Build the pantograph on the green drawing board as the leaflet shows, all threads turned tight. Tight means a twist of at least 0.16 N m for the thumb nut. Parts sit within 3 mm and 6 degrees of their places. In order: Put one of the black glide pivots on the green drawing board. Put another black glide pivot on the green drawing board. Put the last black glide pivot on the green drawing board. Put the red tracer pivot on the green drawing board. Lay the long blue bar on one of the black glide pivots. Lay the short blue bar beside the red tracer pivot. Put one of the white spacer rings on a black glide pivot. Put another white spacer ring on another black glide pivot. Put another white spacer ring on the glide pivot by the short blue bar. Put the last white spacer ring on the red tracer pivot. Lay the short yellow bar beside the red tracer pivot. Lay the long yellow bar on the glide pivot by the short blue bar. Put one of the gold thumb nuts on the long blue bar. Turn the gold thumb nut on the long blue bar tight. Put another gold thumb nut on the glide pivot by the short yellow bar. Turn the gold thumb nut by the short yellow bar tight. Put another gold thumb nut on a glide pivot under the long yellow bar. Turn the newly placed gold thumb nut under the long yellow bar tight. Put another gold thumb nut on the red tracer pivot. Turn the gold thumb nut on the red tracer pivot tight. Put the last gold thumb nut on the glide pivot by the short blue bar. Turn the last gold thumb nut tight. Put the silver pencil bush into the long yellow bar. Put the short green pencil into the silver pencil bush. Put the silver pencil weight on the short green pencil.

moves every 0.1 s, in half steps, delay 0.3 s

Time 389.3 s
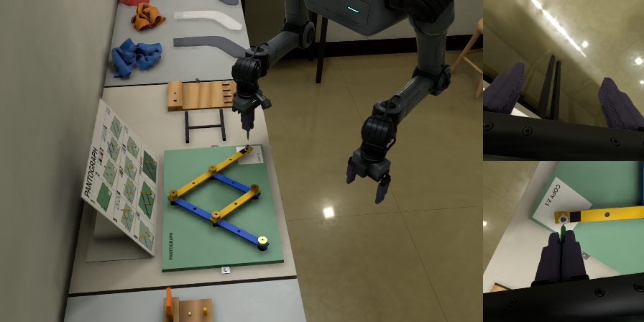C543 R505773587501600499437500423006e549729665 L588772514500600500565500424094e643723586

R500534502
R500530502
R500520500
R500518500
R500520500
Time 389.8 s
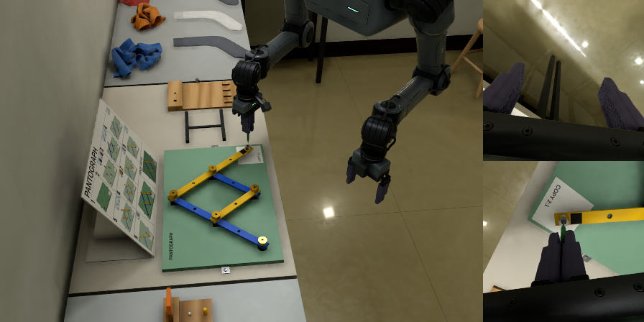C543 R505777587501600499437500423006e549729666 L588772514500600500565500424094e643723586

R500520500
R500520500
R500520500
R500520500
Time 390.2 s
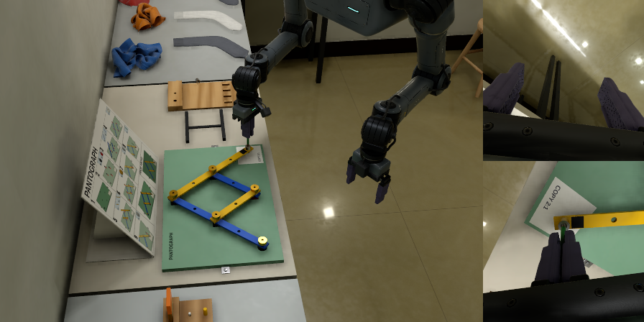C543 R505781587501600499437500423006e548729667 L588772514500600500565500424094e643723586

R500520500
R500518500
R500512500
hold
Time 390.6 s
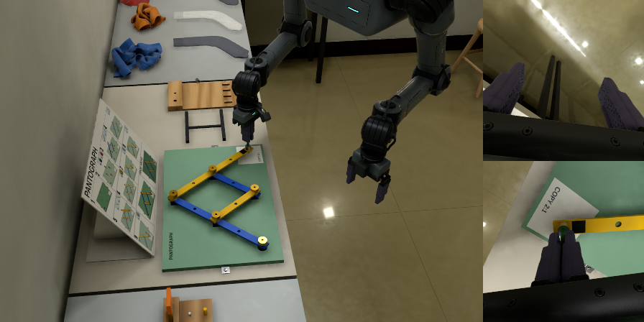C543 R505786587501600499437500423006e547729667 L588772514500600500565500424094e643722586

hold
R500500500500500500521
hold
hold
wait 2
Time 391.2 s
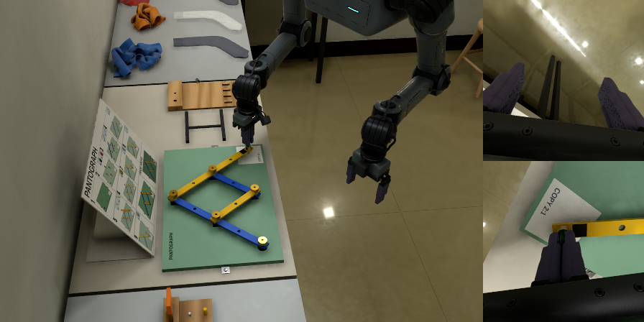C543 R505788587501600499437500423006e547729668 L588772514500600500565500424094e643723586

hold
hold
hold
R500496500 L500494500
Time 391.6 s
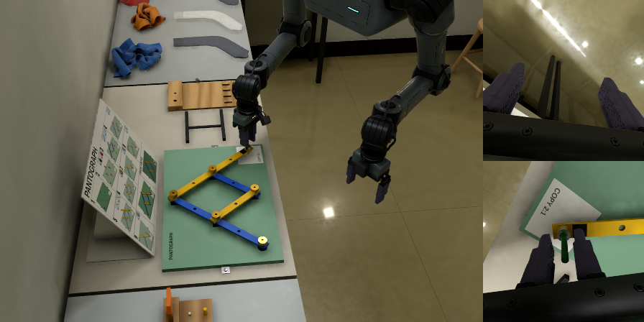C543 R505788587501600499437500423027e547729668 L588772514500600500565500424094e643723586

R500484500e504482498 L500484500e500482500
R500472500e504468498 L500472500e500468500
R500472498e502468500 L500472500e498468502
R500484500e500482500 L500484500e498482500
Re502494500
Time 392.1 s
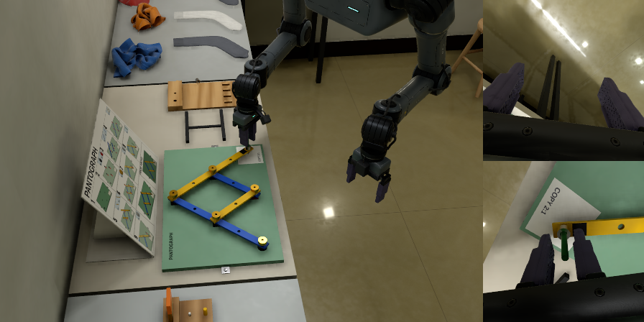C543 R505787587501600499437500423027e547728667 L588770514500600500565500424094e643721586

hold
hold
hold
hold
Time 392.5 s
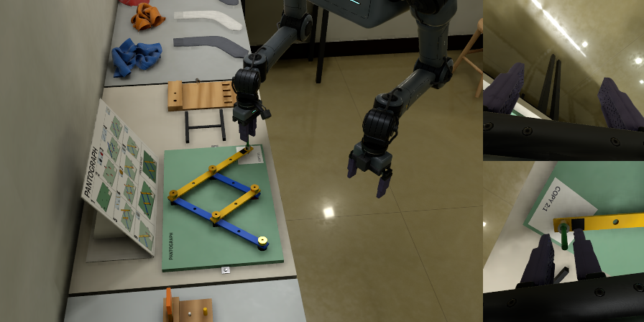C543 R505783587501600499437500423027e547723667 L588766514500600500565500424094e643717586

Re497500504
hold
Re491500507
hold
R500486500e491500505
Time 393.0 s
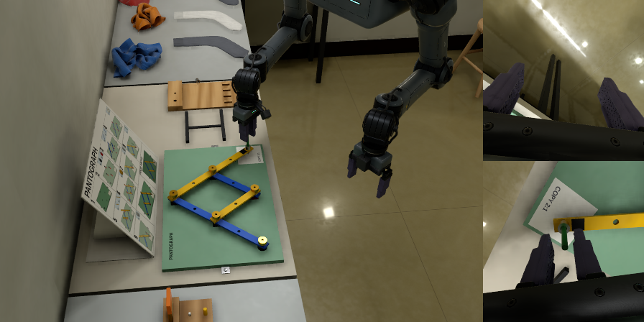C543 R505783587501600499437500423027e547723667 L588766514500600500565500424094e643717586

R500460500e491500505
R478452501498502500500e497502492
R440464501496506498500e506506467
R412480507496508497500
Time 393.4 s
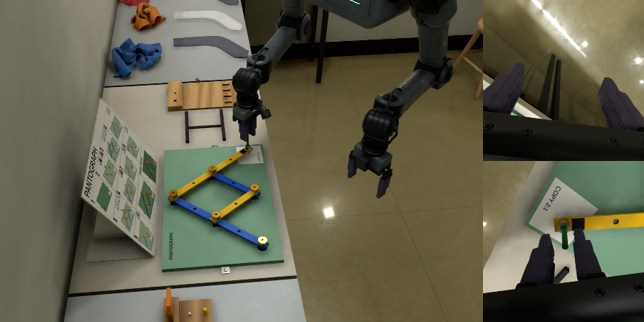C543 R505781587501600499437500423027e546723669 L588766514500600500565500424094e643717586

R401494516496510497500
R399500530494510497500
R405500546494510497500
R412500559494510499500
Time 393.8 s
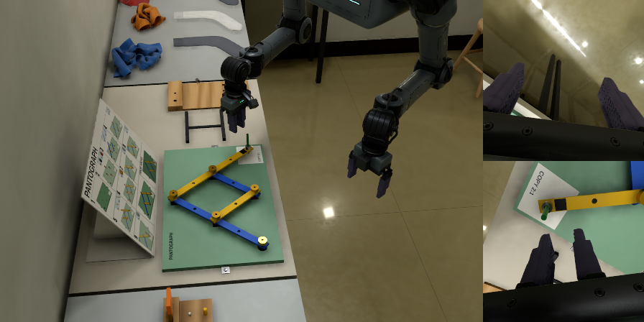C543 R494773588502600496434499425027e547724662 L588766514500600500565500424094e643717586

R418500570494510499500
R427500579494512497500
R436502584496512497500
R445502591496510497500
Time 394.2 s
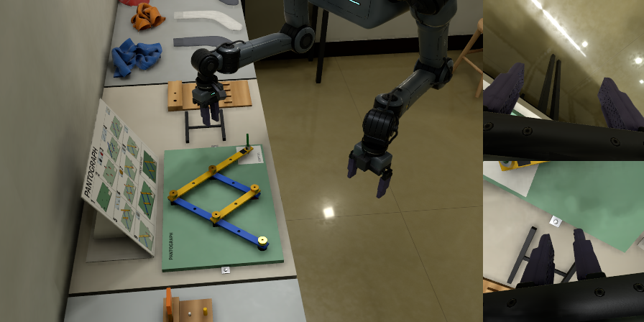C543 R473773597505599490428497431027e547725650 L588766514500600500565500424094e643717586

R453500596496510497500
R462500599496510497500
R466500603496510497500
R472500604496510497500
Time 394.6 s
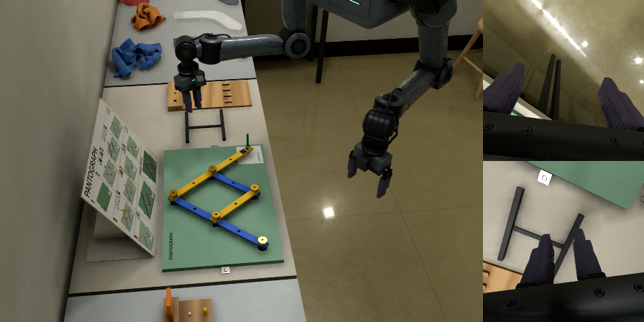C543 R458773616507599485422496437027e543725641 L588766514500600500565500424094e643717586

R477498606496510497500
R484498605496508497500
R488500604496508497500
R495500605495510495500
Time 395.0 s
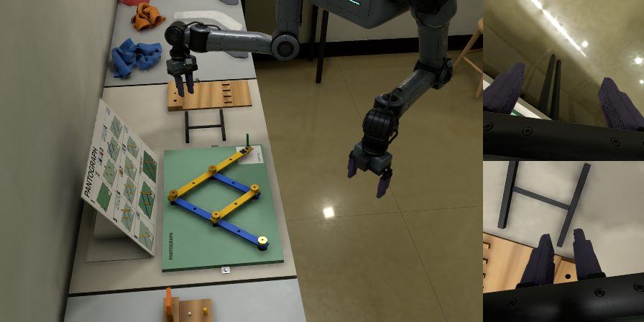C543 R450773639509598480417495444027e535724638 L588766514500600500565500424094e643717586

R497498607495510495500
R501500607495510495500
R507500606495510495500
R513500605495510495500
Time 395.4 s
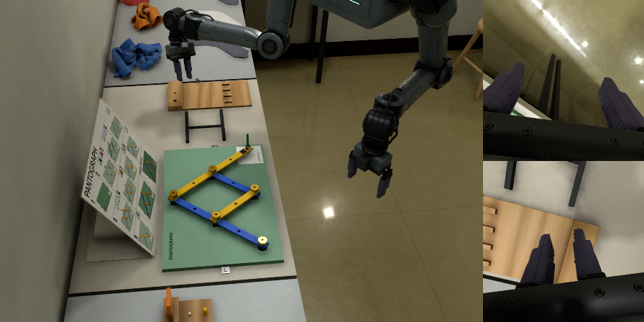C543 R448773662510596474414496450027e525724641 L588766514500600500565500424094e643717586

R517498605495510495500
R520508596495508495500
R520528580497508494500
R516556550500506496500
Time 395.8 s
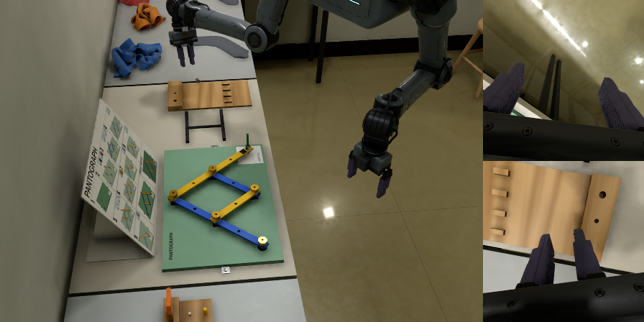C543 R449773686512594469410497457027e516723650 L588766514500600500565500424094e643717586

R509584521500502498500
R502588502
R500570498
R498544500
